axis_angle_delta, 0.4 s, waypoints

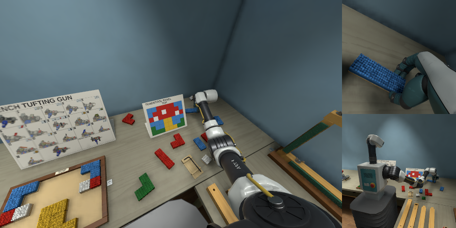R 620 -527 32, 0 0 -100, 93 -36 0, 34, tips 15 22 124, 24 71 125, 7 72 125, -10 40 64, -21 40 58. Base. Head -26 38. Camera 124 -43 600, 64 -34 -69, -43 -90 5

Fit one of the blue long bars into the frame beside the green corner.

position: -1.2 0.1 7.3; gripper: 1.9; thumb: 0.1 1.6 -0.4; index: -0.1 -0.9 -0.2; middle: -0.1 -0.7 -0.2; ring: 0.0 0.0 -0.5; little: 0.0 0.0 -0.4
base: 0.0 0.0 0.0
head: 0.2 -0.3
